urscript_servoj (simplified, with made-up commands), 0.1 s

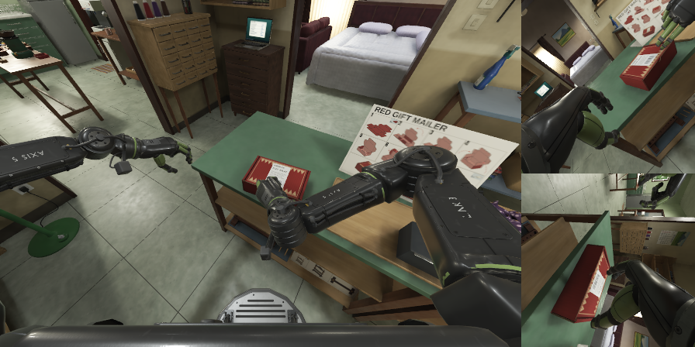R joints 81 23 -109 131 12 -97 44, 421 -57 938, 60 -48 -64, 62 79 -1, 90, tips 15 -6 124, 24 99 125, 6 99 125, -10 40 66, -21 39 60. L joints 109 68 -126 98 -47 27 130, 514 273 976, 17 -19 -97, -63 74 -25, 40, tips 15 -19 124, 24 -74 125, 6 -75 126, -10 -40 66, -22 -39 59. Torso joints 439. Base. Head 0 49. Camera 99 1 1405, 66 0 -75, 0 -100 0
right: servoj([1.4065, 0.4004, -1.9103, 2.2806, 0.2058, -1.6901, 0.7673])
right: rq_move(16)
right: set_thumb([0.015, -0.006, 0.124])
right: set_index([0.024, 0.099, 0.125])
right: set_middle([0.006, 0.099, 0.125])
right: set_ring([-0.010, 0.040, 0.066])
right: set_little([-0.021, 0.039, 0.060])
left: servoj([1.9045, 1.1854, -2.1906, 1.7187, -0.8150, 0.4779, 2.2747])
left: rq_move(148)
left: set_thumb([0.015, -0.019, 0.124])
left: set_index([0.024, -0.074, 0.125])
left: set_middle([0.006, -0.075, 0.126])
left: set_ring([-0.010, -0.040, 0.066])
left: set_little([-0.022, -0.039, 0.059])
set_torso([0.439])
set_base([0.000, 0.000, 0.0000])
set_head([0.0005, 0.8517])

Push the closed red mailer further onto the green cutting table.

right: servoj([1.4061, 0.3977, -1.9097, 2.2787, 0.2067, -1.6910, 0.7668])
right: set_index([0.024, 0.100, 0.125])
right: set_little([-0.021, 0.039, 0.059])
left: servoj([1.9021, 1.1862, -2.1886, 1.7165, -0.8125, 0.4798, 2.2711])
left: rq_move(147)
left: set_index([0.023, -0.074, 0.125])
left: set_ring([-0.010, -0.041, 0.065])
left: set_little([-0.021, -0.039, 0.059])
set_base([0.009, -0.038, 0.1134])
